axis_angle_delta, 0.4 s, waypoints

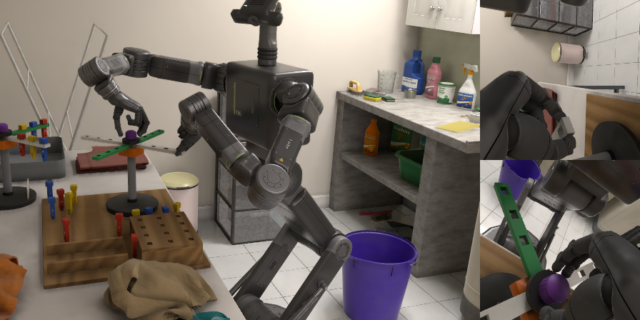R 424 -128 1067, 0 0 -100, -97 24 0, 43, tips 15 18 124, 24 76 125, 7 76 125, -10 41 65, -22 39 59. L 317 21 1033, 33 -47 -82, 82 57 0, 8, tips 15 -31 124, 16 -63 125, 7 -44 67, -10 -40 60, -21 -39 55. Base. Camera 1043 1523 1542, -51 -81 -30, -85 52 4

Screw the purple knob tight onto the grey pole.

right position: 0.0 0.0 0.0; gripper: 3.9; thumb: 0.0 0.3 0.0; index: 0.0 -0.3 0.0; middle: 0.0 -0.3 0.0; ring: 0.0 0.0 0.0; little: 0.0 0.0 0.0
left position: 0.0 0.0 0.0; rotation: -0.07 0.26 -0.96 0.1; gripper: 0.0; thumb: 0.1 -1.1 -0.3; index: 0.1 1.1 -0.3; middle: 0.0 0.0 -0.5; ring: 0.0 -0.1 -0.3; little: 0.0 -0.1 -0.3
base: 0.0 0.0 0.0
